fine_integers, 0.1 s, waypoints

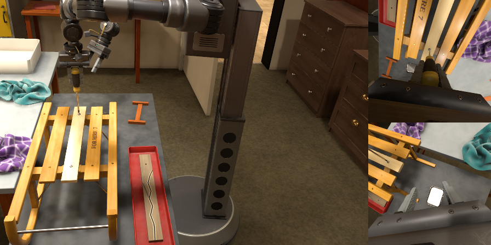R 561 -61 1027, 40 41 -82, 72 -70 0, 62. L 556 191 1081, 0 0 -100, 97 26 0, 29. Base. Camera 177 1481 1744, -4 -84 -54, -100 0 8
56096,-6132,102682,-25701,-10826,-8112,6229,55627,19085,108143,19080,24950,38,2877,0,0,0

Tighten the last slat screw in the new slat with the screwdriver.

56078,-6131,102637,-25763,-10850,-8108,6229,55577,19095,108114,8715,30193,18,23,1,0,-7
